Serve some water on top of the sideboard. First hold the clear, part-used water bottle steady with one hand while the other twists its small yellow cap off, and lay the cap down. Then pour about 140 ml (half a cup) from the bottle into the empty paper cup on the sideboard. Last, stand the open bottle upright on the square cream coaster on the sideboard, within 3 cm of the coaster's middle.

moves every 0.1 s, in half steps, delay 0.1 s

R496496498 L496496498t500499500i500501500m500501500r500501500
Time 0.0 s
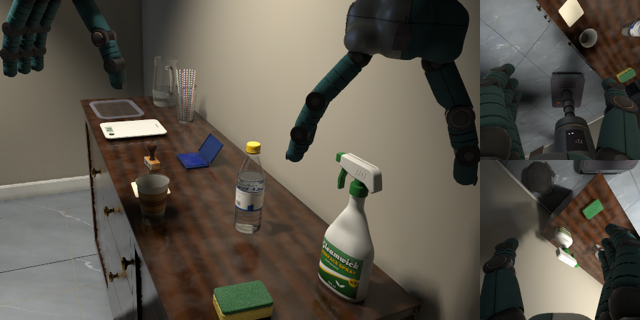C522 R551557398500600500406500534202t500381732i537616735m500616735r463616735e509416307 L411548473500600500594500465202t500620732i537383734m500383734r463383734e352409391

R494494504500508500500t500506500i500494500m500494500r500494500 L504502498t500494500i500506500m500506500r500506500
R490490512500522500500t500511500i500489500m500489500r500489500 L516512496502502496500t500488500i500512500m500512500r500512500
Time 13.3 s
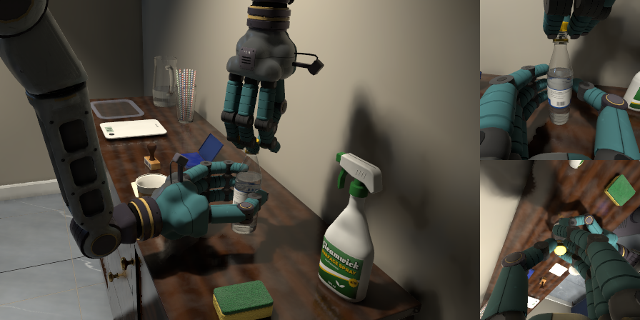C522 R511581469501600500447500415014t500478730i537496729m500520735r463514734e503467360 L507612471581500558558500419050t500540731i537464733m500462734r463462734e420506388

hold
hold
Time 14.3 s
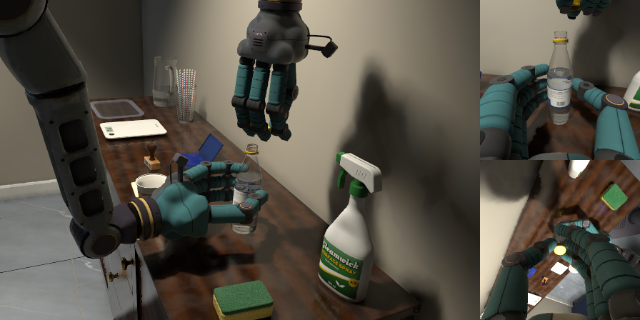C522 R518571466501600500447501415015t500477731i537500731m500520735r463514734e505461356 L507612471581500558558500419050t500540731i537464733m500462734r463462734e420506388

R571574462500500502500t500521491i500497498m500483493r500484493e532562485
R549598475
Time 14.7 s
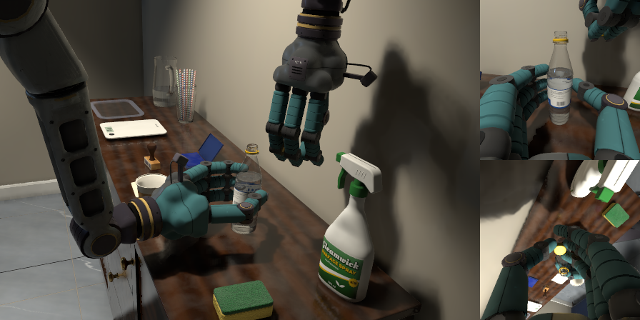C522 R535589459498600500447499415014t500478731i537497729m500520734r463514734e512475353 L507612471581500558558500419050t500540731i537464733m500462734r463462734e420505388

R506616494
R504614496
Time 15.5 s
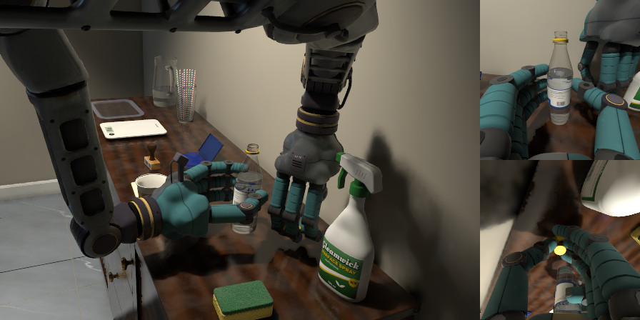C522 R538628457499600499447499415014t500478731i537496729m500520734r463514734e510498357 L507612471581500558558500419050t500540731i537464733m500462734r463462734e420505388

R498508498t500519492r500483492
Rt500514494i500503501m500486494r500486493 L498496500t500482495
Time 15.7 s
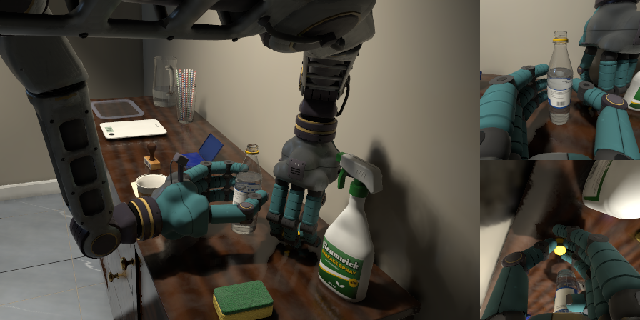C522 R537631457499600500447499415014t500478731i537496729m500520734r463514734e510500358 L507612471581500558558500419050t500540731i537464733m500462734r463462734e420505388

Rt500513495i500504502m500487495r500487494
Rt500512496
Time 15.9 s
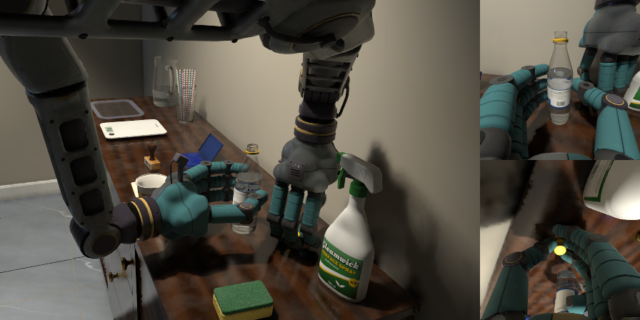C522 R538632457500600500447500415014t500478731i537497729m500520734r463513734e510500358 L507612471581500558558500419050t500540731i537464733m500462734r463462734e420505388

Rt500508497i500501501m500492497r500492497 Lt500488497i500507499m500507499r500507499
R496498498t500502499i500498499m500498499r500498499 Lt500497500i500502500m500502500r500502500
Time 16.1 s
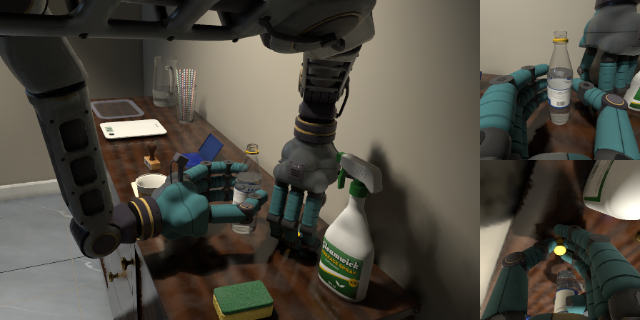C522 R538632457500600500447500415015t500477731i537499730m500520734r463513734e510499357 L507612471581500558558500419050t500540731i537464733m500462734r463462734e420505388

Rt500500499i500498499m500501500r500501500 Lt500501500i500499500m500499500r500499500
Rt500499500i500500499m500501500r500501500 Lt500501500m500499500r500499500
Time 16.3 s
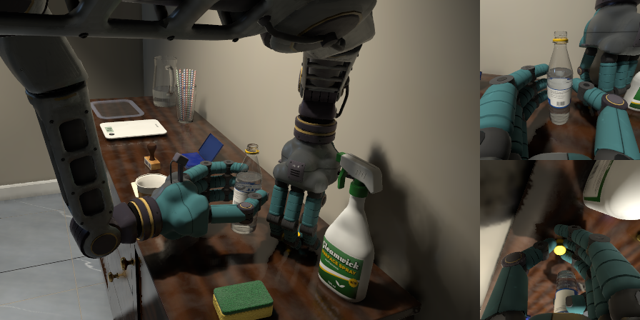C522 R538632457500600500447500415016t500476731i537499730m500520734r463514734e510499357 L507612471581500558558500419051t500541731i537463734m500461734r463461734e420505388

R498500500t500499500i500502500m500502500r500501500 Lt500501499i500498499m500498499r500498499
Rt500498500i500503500m500503500r500502500 Lt500501500i500498500m500498500r500498500
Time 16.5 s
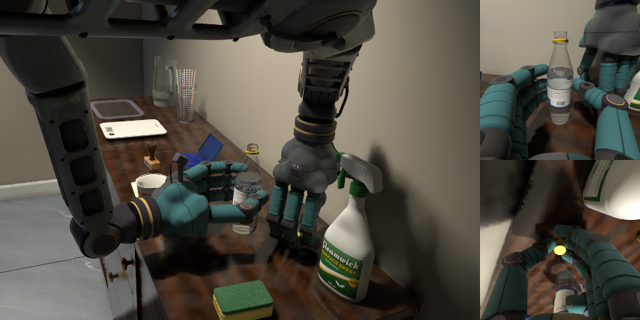C522 R538632457500600500447500415018t500475731i537498729m500521734r463515734e510499357 L507612471581500558558500419055t500543731i537462734m500460734r463460734e420505388

Rt500493500i500512502m500507500r500510500 Lt500505500i500493500m500495500r500495500
R496498498t500484500i500526503m500514500r500515499 L494496496t500506500i500493500m500495500r500495500
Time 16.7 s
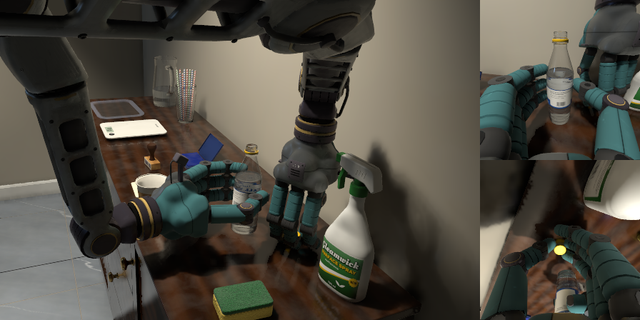C522 R538632457500600500447500415020t500474731i537500729m500523734r463517734e510500358 L507612471581500558558500419057t500544731i537461734m500459734r463458734e420505388

Rt500482501i500528504m500516500r500519499 L490496494i500494500m500496500r500496500
R496496496t500483501i500522503m500514500r500515500 L488494492
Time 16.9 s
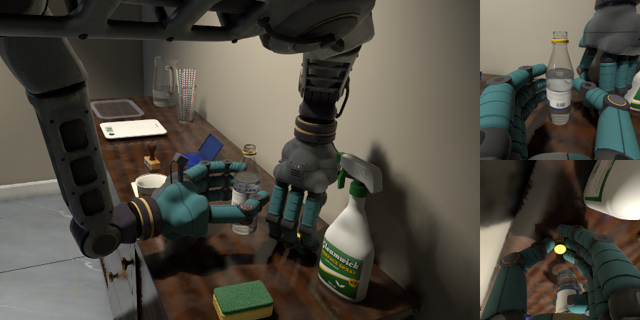C522 R538632457500600500447500415029t500470731i537510731m500527734r463523734e510500358 L507612471581500558558500419062t500546731i537456734m500456734r463456734e420505388

Rt500488501m500510501r500505501 L488494492t500501501i500499501
Rt500499501i500506501m500500501r500499501
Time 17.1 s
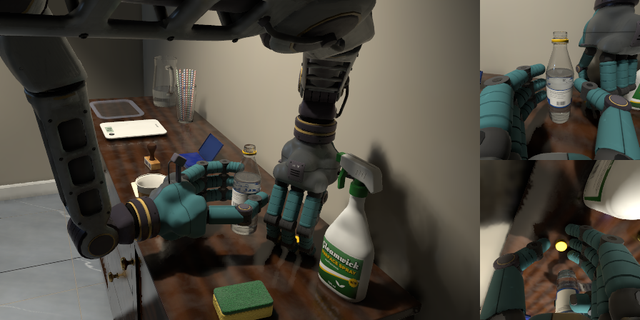C522 R538632457500600500447500415049t500460731i537527733m500537734r463534733e510499357 L506612470581500558558500419066t500549731i537454734m500454734r463454734e420505389

hold
Rt500509500m500496500
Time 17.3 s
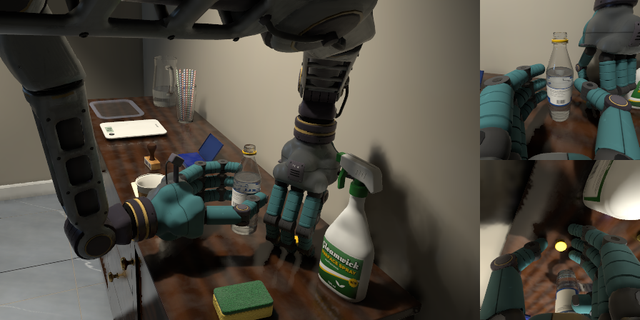C522 R538632457500600500447500415057t500455732i537531734m500540734r463535734e510499357 L505611470581500558558500419067t500549732i537453734m500454734r463454734e420504389

Rt500505500m500495500r500499500
R496492498t500505500m500495500 Lt500496500i500504500m500503501r500503501
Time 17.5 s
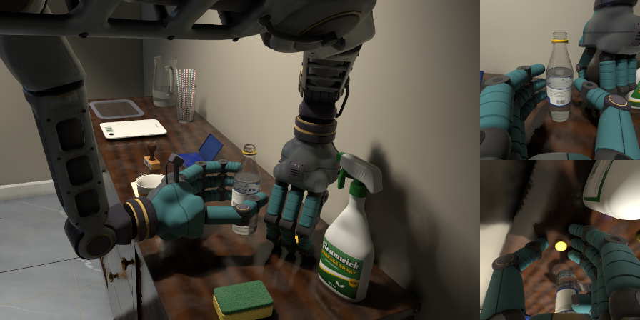C522 R538631457500600500447500415052t500458732i537533734m500538735r463534734e510499357 L505612470581500558558500419067t500549732i537454735m500454734r463454734e420504389

R496474498t500503499i500499500m500499500r500499500 L496496498t500495500i500505500m500504501r500504501
R498452498t500509498i500495499m500496499r500495499 Lt500495500i500505500m500504500r500505500
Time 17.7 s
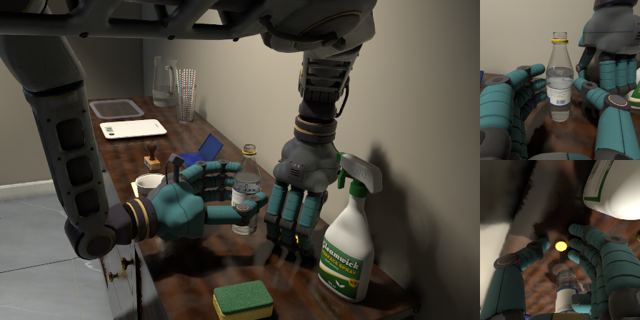C522 R538631457500600500447500415046t500461732i537533734m500535735r463533734e510499357 L505612470581500558558500419066t500549732i537454735m500454734r463454734e420505389

R498426498t500514496i500492498m500493498r500492498 Lt500495500i500505500m500505500r500506500
R496412498t500501500i500501500m500498500r500501500 Lt500499500i500505500m500501500r500501500
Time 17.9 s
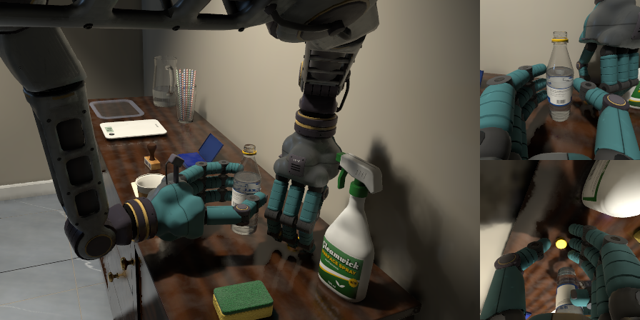C522 R538627457500600500447500415042t500464731i537532734m500534734r463532734e511495356 L505612470581500558558500419060t500546732i537458735m500457735r463457735e420504389

R496400498t500496502i500504501m500501501e502460494 Li500505500
R494396498e502464492 Lt500493498i500502499m500503499r500504499
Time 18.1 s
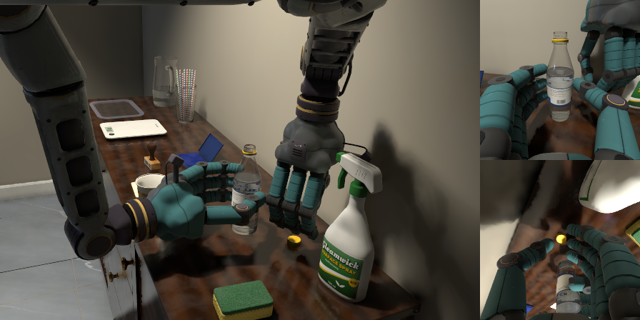C522 R538616457501600501447501415033t500470730i537529733m500531734r463529733e513485353 L505612470581500558558500419059t500546732i537460735m500458735r463458735e420505389

R496394498r500502501e496460498 Lt500484496i500506498m500508498r500509498
R498394500e490462502 Lt500476493i500510497m500512497r500513497
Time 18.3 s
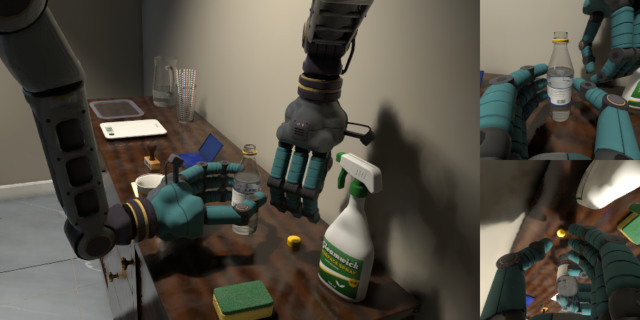C522 R538607457501600501447501415038t500466731i537532734m500532735r463532734e514482352 L505612470581500558558500419059t500546732i537461735m500458735r463458735e420505389

R496394500 Lt500476493i500511497m500512497r500513497
R496396500 Li500512497m500513497r500513496
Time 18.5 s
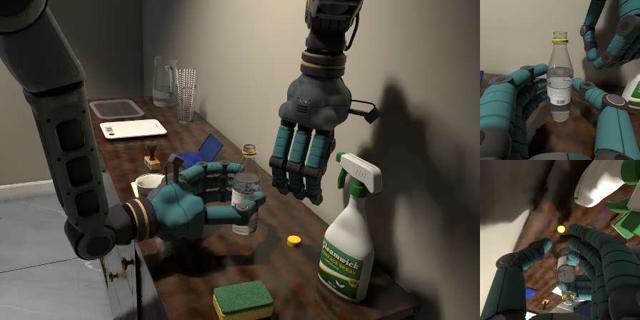C522 R538596457501600501447501415039t500465732i537532734m500533735r463533735e514475351 L505612470581500558558500419055t500543732i537461734m500459734r463459735e420505389

R496394500 Lt500478493
R496398498 Lr500513497
